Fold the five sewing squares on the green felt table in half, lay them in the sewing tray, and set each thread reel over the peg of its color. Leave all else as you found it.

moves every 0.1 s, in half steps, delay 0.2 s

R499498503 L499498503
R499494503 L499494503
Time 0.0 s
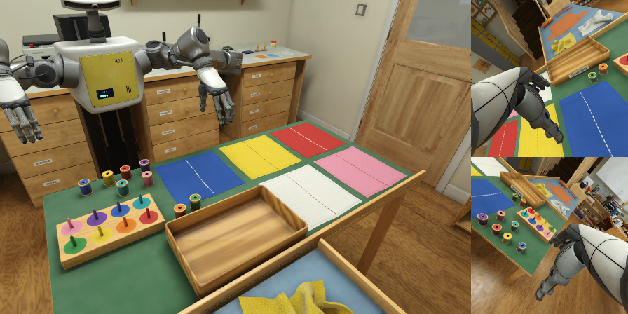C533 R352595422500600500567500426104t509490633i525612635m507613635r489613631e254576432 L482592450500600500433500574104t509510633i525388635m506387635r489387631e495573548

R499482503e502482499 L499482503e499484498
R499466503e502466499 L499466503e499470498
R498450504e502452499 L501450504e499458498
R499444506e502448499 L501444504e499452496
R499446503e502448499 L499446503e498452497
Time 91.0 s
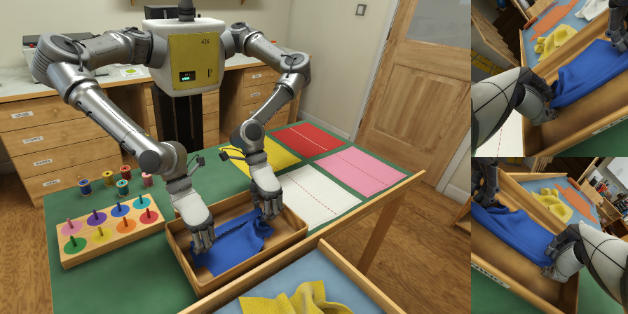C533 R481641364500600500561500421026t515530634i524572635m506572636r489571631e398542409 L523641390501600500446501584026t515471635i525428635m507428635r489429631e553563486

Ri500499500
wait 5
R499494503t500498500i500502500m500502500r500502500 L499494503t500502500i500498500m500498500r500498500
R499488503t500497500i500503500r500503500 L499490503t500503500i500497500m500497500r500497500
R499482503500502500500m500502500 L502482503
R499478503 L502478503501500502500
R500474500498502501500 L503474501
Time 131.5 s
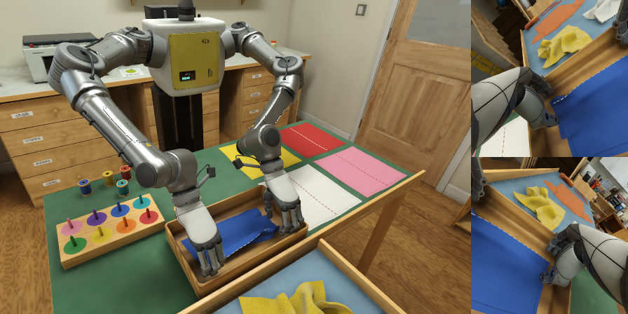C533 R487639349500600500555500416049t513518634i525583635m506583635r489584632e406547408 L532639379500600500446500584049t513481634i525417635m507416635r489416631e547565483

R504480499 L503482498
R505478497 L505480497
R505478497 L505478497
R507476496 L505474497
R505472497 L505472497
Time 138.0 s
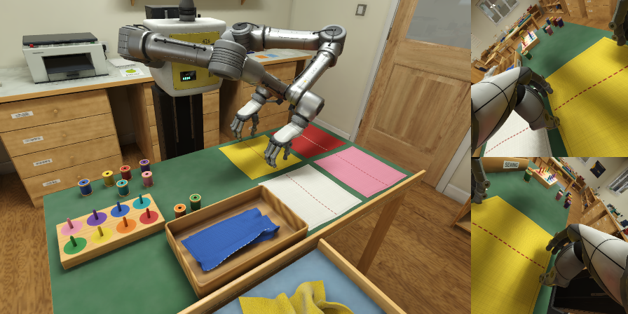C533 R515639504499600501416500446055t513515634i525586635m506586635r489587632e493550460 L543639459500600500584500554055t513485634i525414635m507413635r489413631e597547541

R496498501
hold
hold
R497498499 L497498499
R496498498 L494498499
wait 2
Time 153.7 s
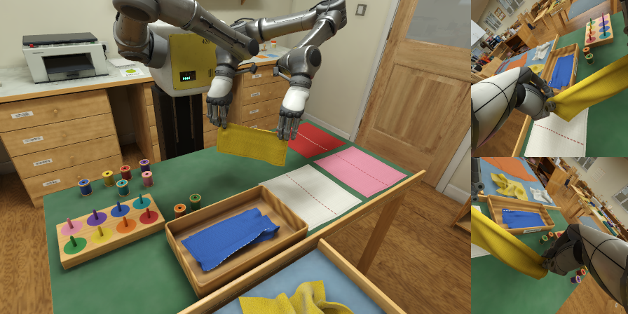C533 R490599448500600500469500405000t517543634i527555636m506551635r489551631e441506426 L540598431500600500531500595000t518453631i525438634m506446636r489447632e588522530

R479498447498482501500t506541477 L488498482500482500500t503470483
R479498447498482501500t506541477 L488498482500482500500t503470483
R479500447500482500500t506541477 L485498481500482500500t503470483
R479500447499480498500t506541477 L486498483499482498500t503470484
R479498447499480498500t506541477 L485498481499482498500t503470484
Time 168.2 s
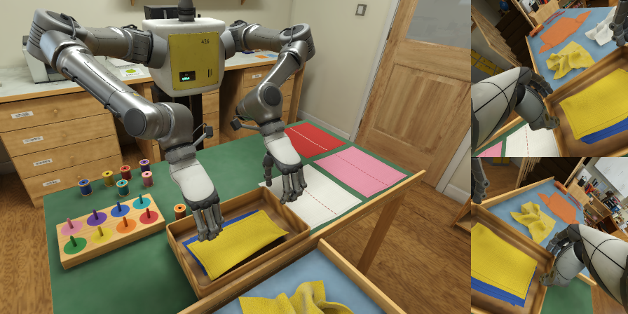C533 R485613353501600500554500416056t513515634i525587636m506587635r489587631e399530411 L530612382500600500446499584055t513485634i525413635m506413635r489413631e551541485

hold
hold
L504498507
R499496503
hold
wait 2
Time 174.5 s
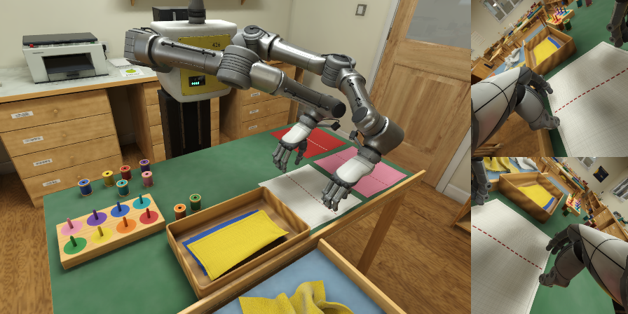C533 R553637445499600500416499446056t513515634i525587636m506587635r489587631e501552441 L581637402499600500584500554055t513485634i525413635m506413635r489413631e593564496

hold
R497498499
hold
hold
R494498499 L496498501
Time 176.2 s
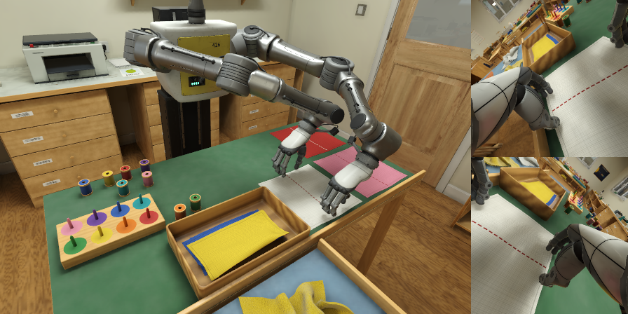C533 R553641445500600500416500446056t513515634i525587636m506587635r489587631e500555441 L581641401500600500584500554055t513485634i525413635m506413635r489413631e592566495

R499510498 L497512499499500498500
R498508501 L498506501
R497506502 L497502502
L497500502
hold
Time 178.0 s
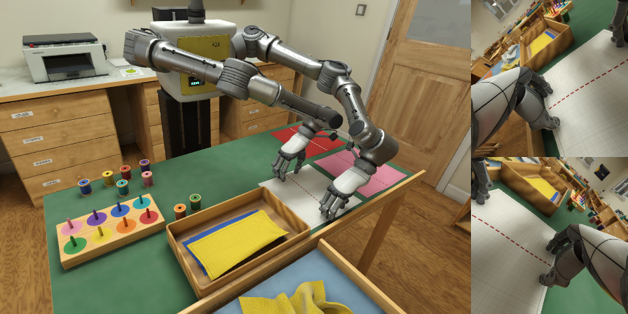C533 R553645444500600500416500446056t513515634i525587636m506587635r489587631e501559442 L581645401500600499584501554055t513485634i525414635m507414635r489413631e590569494

L497506502
Lm500499501
hold
Rt500501500
Rm500501501 Li499499500
Lt500499500
Rt501504500i500496500m500497501r500497500 Lt501496500i500504500m500503500r500503500
R497502502t501505500i500495500m500495500r500495500 Lt501495500i500505500m500505500r500505500
Ri500495500r500495500 Lt501495500i500505500
Rt501505500i500494500m500495500r500495500 Lt501496500i500506500m500505500r500505500
R498502501i500494500m500495500r500495500 L501506504t501496500i500506500m500505500r500505500
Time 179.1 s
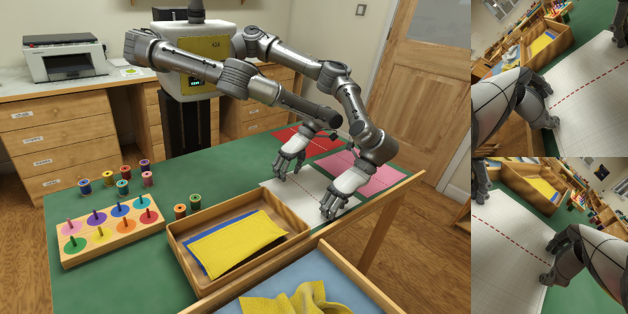C533 R553645444500600500416499446052t513517634i525584636m507586635r489585631e501559442 L581645401500600499584501554051t513483634i525415636m506415635r489415631e590570494

Rt501505500i500494500m500495500r500495500 Lt501496500i500507499m500505500
Rt501505500i500494500m500495500r500495500 Lt501496500i500502499m500505500r500504500
Rt501505500i500493500m500495500r500495500 Lt501496500m500505500r500504500
R497502499t501505500i500493500m500495500r500495500 Lt501496500m500505500r500504500
R497500499t501506500i500493499m500495500r500495500 Lt501496500m500505500r500504500
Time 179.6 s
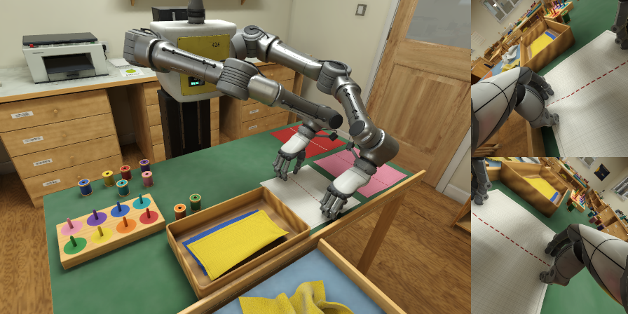C533 R553645445500600500416500446042t513520634i525577636m507579635r489577631e501559442 L581645401500600499584501554041t514478634i525420635m507421635r489422631e590570494

Rt501506500i500492499m500495500r500495500 Lt501495500m500505500r500504500
R498502501t501506500i500493500m500495500r500495500 Lt501495500m500505500r500504500
Rt501507500i500495500m500495500r500495500 L498504504t501494500m500505500r500504500
Rt501507500i500494500m500495500r500495500 Lt501494500m500505500r500504500
Rt501508500i500493500m500495500r500495500 Lt501494500m500505500r500504500
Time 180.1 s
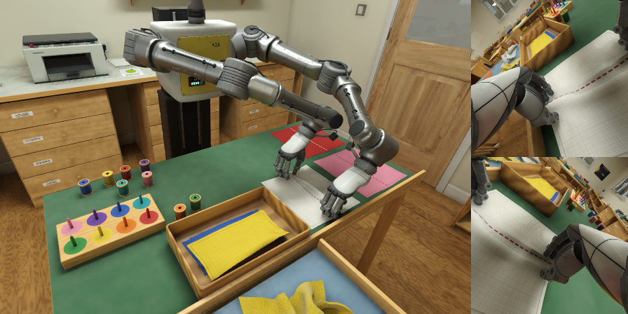C533 R554645445500600500416500446028t514525635i525567636m507571635r489569631e501559442 L581645401500600499584500554036t514475634i525419635m507426635r489429631e590569494

Rt501503499i500494500m500495500r500495500 Lt501494500m500505500r500504500
R496502498500500500500i500493500m500495500r500495500 L496506501t501493499m500505500r500504500
Ri500493499m500495500r500495500 Lt501492499m500505500r500504500
R497500499i500492499m500494500r500495500 L494506502t501492499m500505500r500504500
Rm500494500r500495500 Lm500505500r500504500
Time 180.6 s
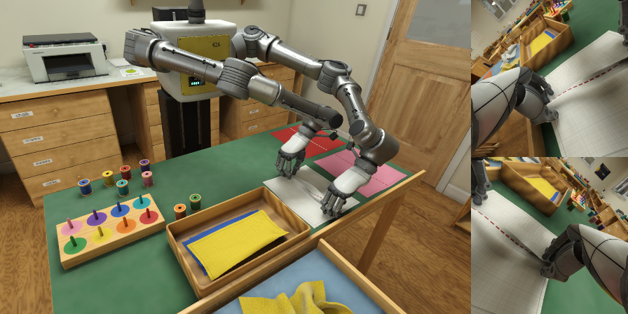C533 R554645445500600500416500446016t515529635i525559636m507564636r489561631e501559442 L581645401501600500584500554029t515472635i525419635m507433635r489435631e590569494

R498502501i499497499m500494500r500495500 L497504502t501494500m500505500r500504500
Rm500494500r500495500 Lm500505500r500505500
Rt500502500m500499499 Lt501494500m500505500r500505500
Rt502518496i498493497m499495497 Lt501493499m500506499r500505500
Rt504533488i496485493m499491495 Lt501492499m500506499r500505500
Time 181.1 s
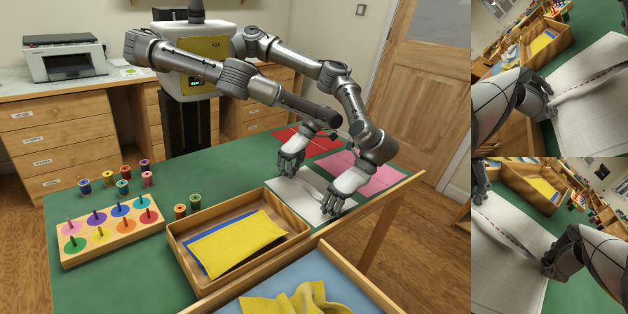C533 R553645444500600500416500446007t515530634i524550634m507556636r489553632e501559442 L581645401501600500584500554019t516465635i525419635m507440636r489442631e590569494

R496502501t505541481i494481489m499488494 Lt501492499m500505500
R496502501t504536482 L494504502t501496499m499500500r500497500
Rt504535482m499488494 Lt502481493i499509499m499504498r500490500
Rt504536482 L494504502t504466485i498518497m499509495r500491500
R498504501t504536482m499487494 L494502502t506458477i498523494m499513493
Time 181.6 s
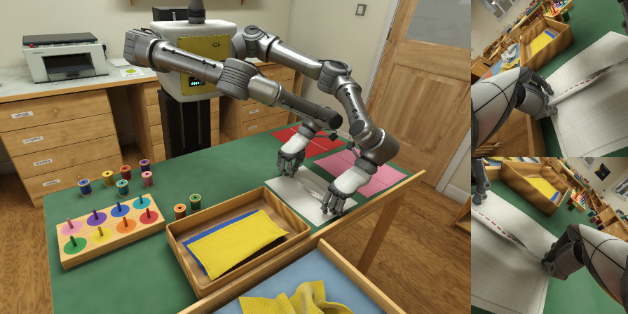C533 R553646444500600500416500446000t517539633i524547633m506554634r489551631e501559442 L581645401501600500584499554013t516462636i525419635m507446636r489447631e590569494

Rt504536482 Lt505462479
Rt504536482 L497504502t505464479m498515493r500501500
R495502503t504535482 Lt505464480
Rt504535482m501488494 Lt505464480i499509497m497516493
R497504502t504535482 Lt505464479r500501500
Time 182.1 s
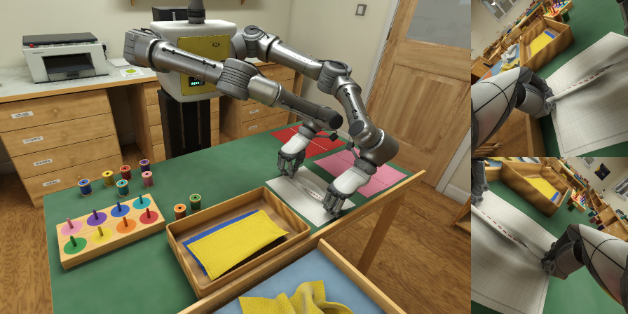C533 R554646444500600500416500446000t517541632i524548634m504552634r489551631e501559442 L581645401500600499584500554000t518453633i524435632m508444635r489439631e590569494

Rt504535482 Lt505464479
Rt504535481 Lt504465479i499510496m500517492
Rt504535481m498487493 Lt504466479
Rt504535481 L498506501t504466479
Rt504535481 Lt504466480i499511496
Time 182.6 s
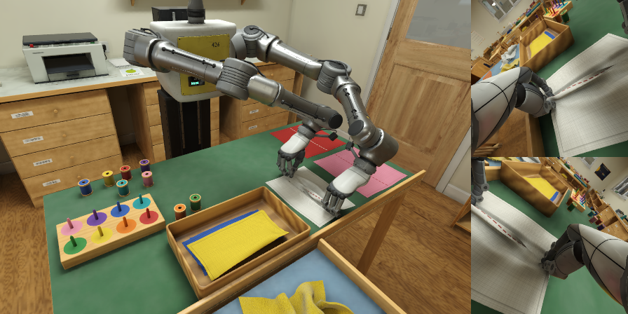C533 R553645445500600500416500446000t517541633i524548634m507552635r489551631e501559442 L581645401500600499584500554000t518451632i524434633m505444636r489440631e590569494

Rt504535481 L497504502t504466480
Rt504535481 Lt504466480
Rt504535481 Lt504466480r500501500
Rt504535481 Lt504466480
Rt504535481 Lt504466480
R498502501t504535481 Lt504466480
Rt504535481 Lt504466480
R497504502t504535481 Lt504466480
Rt504535482 Lt504466480
Rt504535481 Lt504466480
Rt504535481 Lt504466480
Rt504535481 Lt504466480
Rt504535481 Lt504466480
Rt504535481 Lt504466480
Rt504535481 Lt504466480
Rt503531485i495485492m499491495r500503501 Lt504466480
Rt500510495i500504500m500507499r500513501 Lt504466480
Rt497485501i503528503m501526500r500525502 Lt504466480
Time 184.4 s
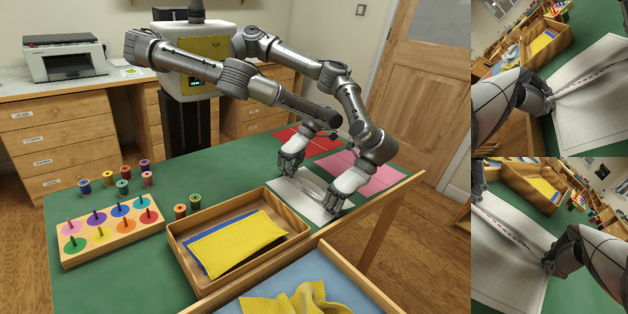C533 R553645444500600500416500446000t517541633i524548634m506552635r489551631e501559442 L581645401500600499584500554000t519450632i524434633m508444636r489441631e590569494

Rt496475502i501533502m501530501r500533501 Lt504466480
Rt496474502i500533500m500526500r500521499 Lt504466480
Rt498486501i498529499m500518499 Lt504466480
Ri498522498m500512499 Lt504466480
Ri498515499 Lt504466480
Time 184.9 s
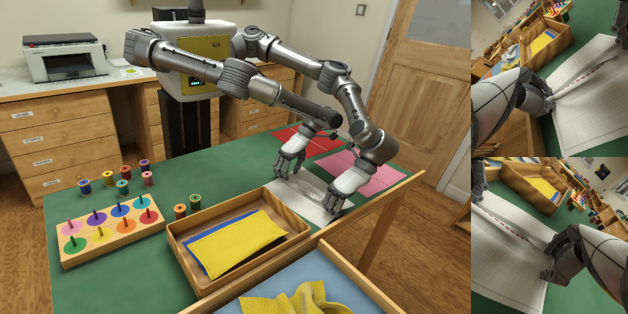C533 R554645445500600500416500446046t513519634i525578634m506583635r489585632e501559442 L581645401500600499584500554000t519450632i524434633m508444636r489441631e590569494

R497502499i500499501m500501501 Lt504466480
Rt501505500i501496502m500502501r500501500 Lt504466480
Rt501516498i501489502m500497501 Lt504466480
Rt503529494i500484500m500493500 Lt504466480
Rt504538488i499478498m500489499 Lt504466480
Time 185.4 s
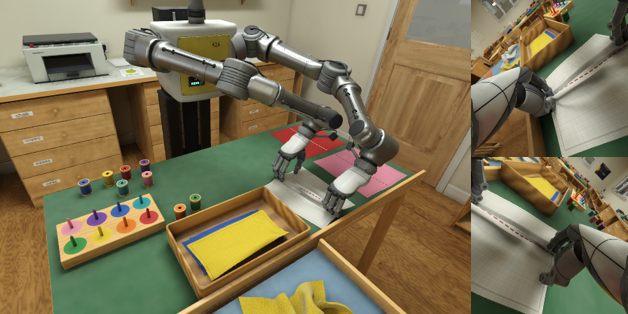C533 R554645445500600500416500446058t513518634i524591635m506592635r489585632e501559442 L581645401500600499584500554000t519450632i524434633m508444636r489441631e590569494

Rt502523492i499483497m500489498r500497500 Lt504466480
Rt495473505i501506501m500499501r500500499 Lt504466480
Ri502515502 Lt504466480
Ri502517502m500504502r500501500 Lt504466480
Ri502513501m500504502 Lt504466480
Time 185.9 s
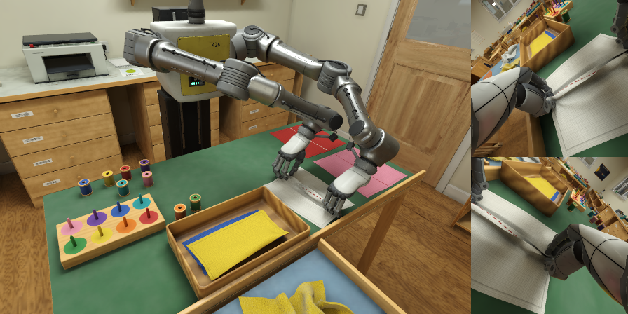C533 R554646445500600500416500446037t515527633i524578635m507582634r489585631e501559442 L581645401500600499584500554000t519450632i524434633m508444636r489441631e590569494

Rt499495501i501510501 Lt504466480
Rt499496500i501507500 Lt504466480
Ri500504500m500504501 Lt504466480
Ri500502500 Lt504466480
R496502501i500499500 Lt504466480
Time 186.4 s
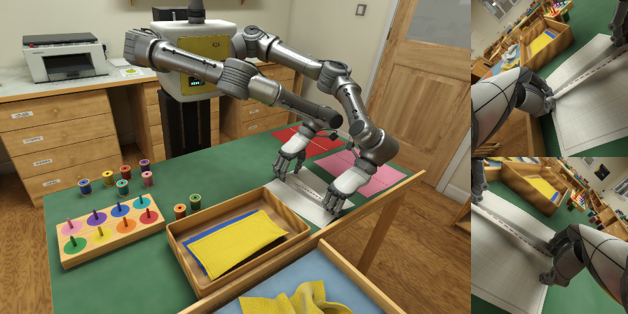C533 R554645445500600500416500446054t513516634i526590636m507583635r489585632e501559442 L581645401500600499584500554000t519450632i524434633m508444636r489441631e590569494

R496500501i500498500m500505501 Lt504466480
Ri500497500 Lt504466480
R497502499t500501500i499497500 Lt504466480
Ri499496500 Lt504466480
Rt500502500 Lt504466480
Ri500496499 Lt504466480
Lt504466480
Ri500497500 Lt504466480
Ri500500501 Lt504466480
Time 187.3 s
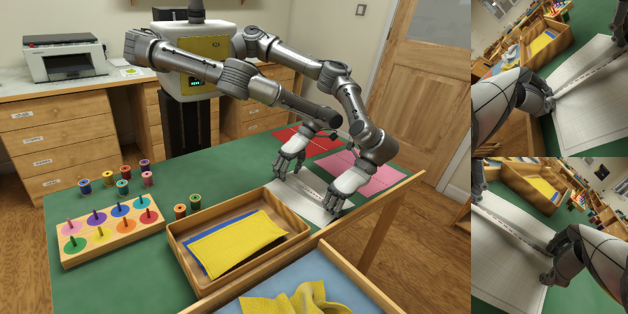C533 R553645445500600500416500446052t513516634i525585635m506585635r489585632e501559442 L581645401500600499584500554000t519450632i524434633m508444636r489441631e590569494

Lt504466480
Ri500501500 Lt504466480
Lt504466480
Lt504466480
Lt504466480
R497500499i500501500 L495502503t504466480
R497498499 L495500503t504466480
R496494498e497510495 L495498503t504466480
R496488498e494512492 L495494503t504466480
R494484499m500499500 L495488503t504466480
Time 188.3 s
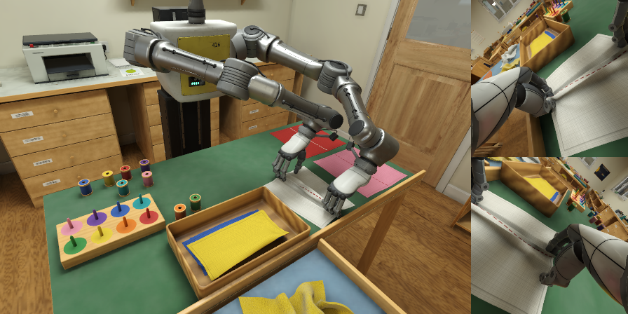C533 R554645445500600500416500446052t513517634i525585635m506586636r489585632e501559442 L581645401500600499584500554000t519450632i524434633m508444636r489441631e591569494

R493482497m500497499 L495482503503500501500t504466480
R492484496 L495478503t504466480
R489490495 L495476503t504466480m497518491
R489494495 L495478503t504466480
R491496497 L497482502t504466480
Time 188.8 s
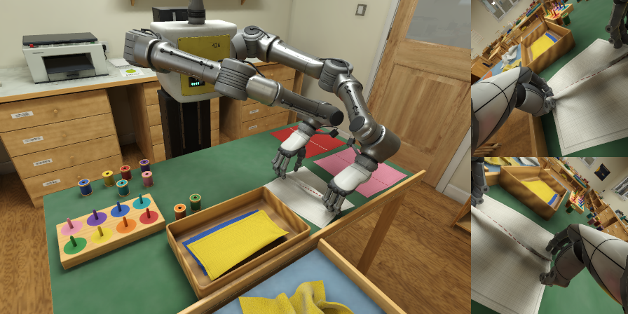C533 R553642443500600500416500446052t513517634i525585635m506585635r489585632e499558439 L581642401500600501584500554000t519450632i524434633m508443637r489441631e591568495

R493496497 L495486503t504466480
R493496497 L495488503t504466480i498512496
L497490502t504466480m498520490
Lt504466480
Lt504466480
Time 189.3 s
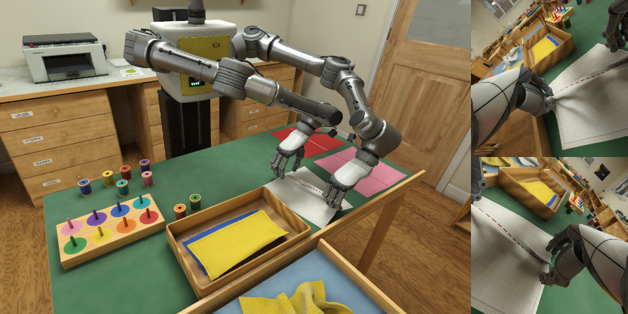C533 R551641442500600500416500446052t513517634i525585635m506585635r489585632e498557437 L580638402500600501584500554000t519449632i524433633m507442638r489441631e593565496

Lt504467480i499514495r500501500
Lt504467480
R497500499t500503500i500497500m500497500r500496500 Lt504467480
Rt501505500i500495500m500495500r500495500 Lt504467480
R498502501i500495500r500495500 Lt504467480
R498504501t501504500i500495500m500495500r500496500 Lt504467480
R497508499i500498500m500499500 Lt504467480
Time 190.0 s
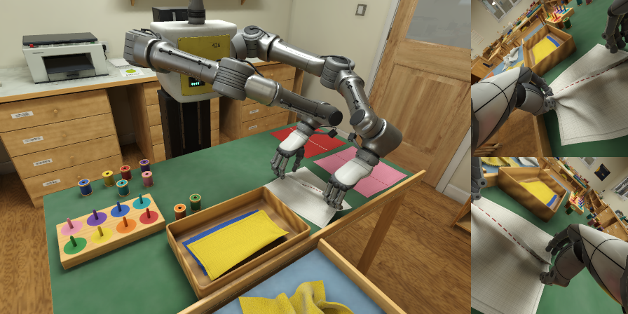C533 R551641442500600500416500446047t513519634i525582635m506582635r489582632e498557437 L580638402500600501584500554000t519448632i524433633m506442638r489442631e593565496

R497508499t501515497i499492498m500496499 Lt504467480
R499508498t500501500i500499500m500499500 Lt504467480
R499506498t500506499i500495499m500497499 Lt504467480
R497504499t499493502i500503501m500501501 Lt504467480
R498502501 Lt504467480
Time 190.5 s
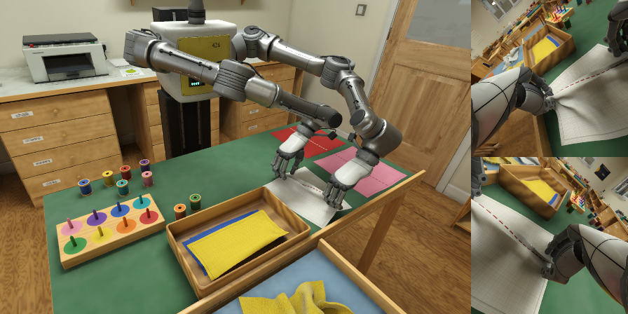C533 R552644442500600500416500446029t515530633i524574634m506577635r489578632e498559438 L580638402500600501584500554000t519448632i524433633m506442638r489442631e593565496

R498502501 Lt504467480
Lt504467480
Lt504467480
Lt504467480
Lt504467480
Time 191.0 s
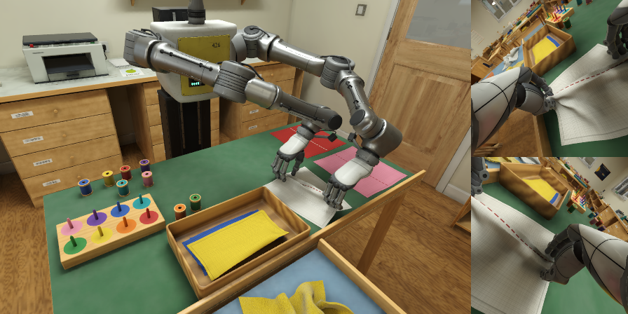C533 R552645442500600500416500446038t514524634i524577635m506578636r489578632e499560438 L580638402500600501584500554000t519448632i524433633m506442638r489442631e593565496

R496498501 Lt504467480
R496500501 Lt504467480
Lt504467480
R498500501 Lt504467480
R498500501 Lt504467480
Lt504467480
R496500501 Lt504467480
R496502501 Lt504467480
Lt504467480
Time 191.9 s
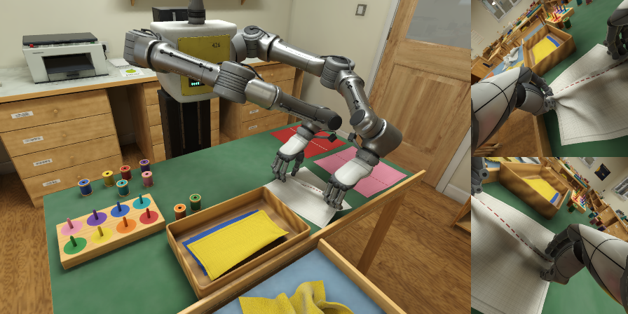C533 R552645442500600500416500446038t514523634i524577635m506578635r489578632e499560438 L580638402500600501584500554000t519448632i524433633m506442638r489442631e593565496

Lt504467480
Lt504467480
Lt504467480
Rt500501499 Lt504467480
Lt504467480
Lt504467480
R498500501 Lt504467480
Rt500501500i501498500m500498500r500497500 Lt504467480
R498502501t500503501i501496500m500495500r500495500 Lt504467480
Ri500495500r500494500 Lt504467480
Rt501504500i500495500m500495500r500494500 Lt504467480
Rt501505500i500495500m500495500r500494500 Lt504467480
Rt501506500i500495500m500495500r500494500 Lt504467480
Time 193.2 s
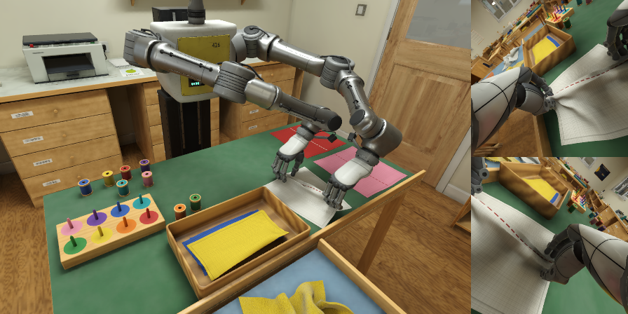C533 R552645442500600500416500446032t514525634i525574635m506574635r489573632e499560439 L580638402500600501584500554000t519448632i524433633m506442638r489442631e593565496

Ri500495500m500495500r500494500 Lt504467480
R496502501t501507500i500495500m500495500r500494500 Lt504467480
Rt500502499i500495500m500495500r500494500 Lt504467480
Ri500494500m500495500r500494500 Lt504467480
Ri500494500m500495500r500494500 Lt504467480
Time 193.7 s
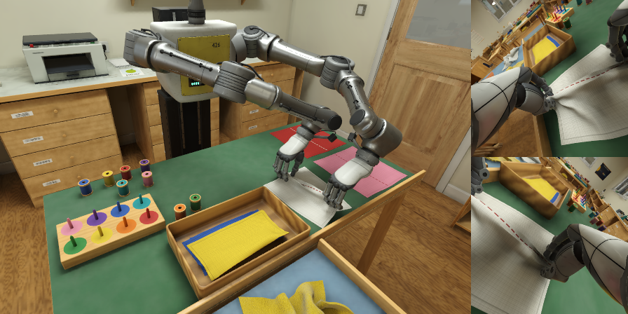C533 R552645442500600500416501446023t515528635i525567636m506567635r489564632e499560438 L580638402500600501584500554000t519448632i524433633m506442638r489442631e593565496

Ri500494500m500495500r500494500 Lt504467480
Ri500493499m500495500r500494500 Lt504467480
Ri500492499m500495500r500495499 Lt504467480
Ri499498499m500495500 Lt504467480
Rm500495500 Lt504467480
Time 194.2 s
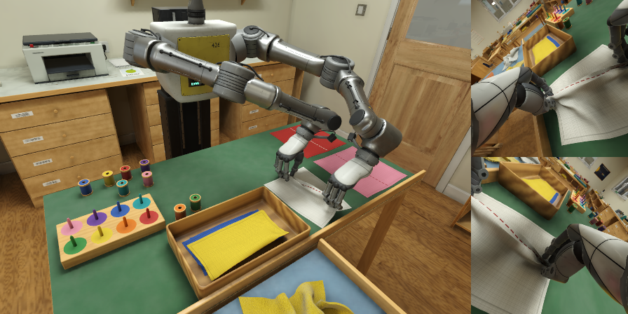C533 R551645442500600500416500446014t515529634i525560636m506560636r489554632e499560438 L580638401500600501584500554000t519448632i524433633m506442638r489442631e592565496

Rm500495500 Lt504467480
Rt501506499i500497499m500499499 Lt504467480
Rt502522494i498488496m500496497 Lt504467480
R498502501t504536486i496480491m499492495 Lt504467480
Rt504537482i495480489m499489494 Lt504467480
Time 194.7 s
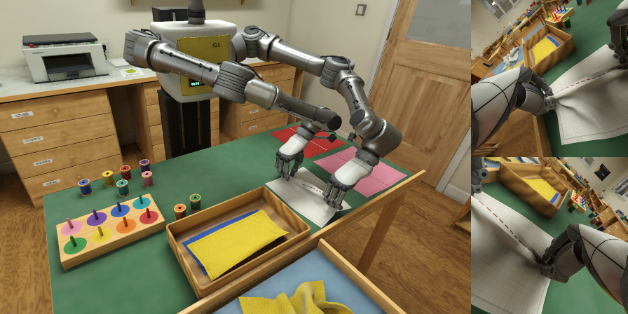C533 R551645442500600500416500446008t515530634i525557635m507553635r489551631e499560438 L580638402500600501584500554000t519448632i524433633m506442638r489442631e593565496

R497502499t504535483i495480490 Lt504467480
Rt504535483i495479490m499489494 Lt504467480
Rt504535483i494479490m497488495 Lt504467480
R498504501t504536482i494478489m498487494 Lt504467480
R497504502t505536482i494478488m499487494 Lt504467480
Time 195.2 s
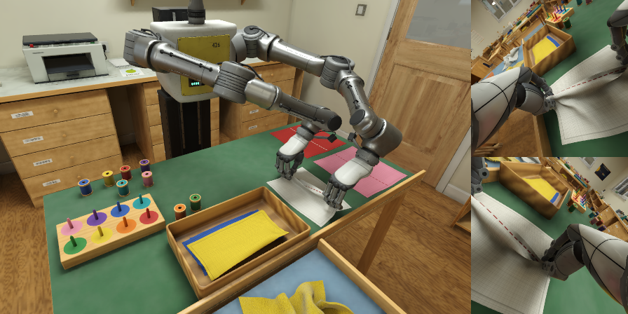C533 R552645442500600500416500446000t517540632i525551634m507553634r489551631e499560438 L580638402500600501584500554000t519448632i524433633m506442638r489442631e593565496

Rt505538481 Lt504467480
Rt505538481 Lt504467480
Rt505538481i493478488 Lt504467480
Rt505538481 Lt504467480
R497502502t505538481 Lt504467480
Rt505538480 Lt504467480
Rt505538480 Lt504467480
